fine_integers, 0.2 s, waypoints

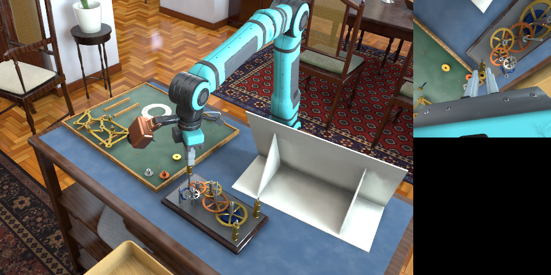R 773 -18 126, 0 0 -100, 58 81 0, 16. Base. Camera 1415 454 820, -66 -43 -61, -56 83 3
77294,-1753,12620,-9636,-29895,-22,1552,0,0,0

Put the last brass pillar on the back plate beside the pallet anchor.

77267,-1756,11313,-9457,-29950,-70,27,-49,-46,-1
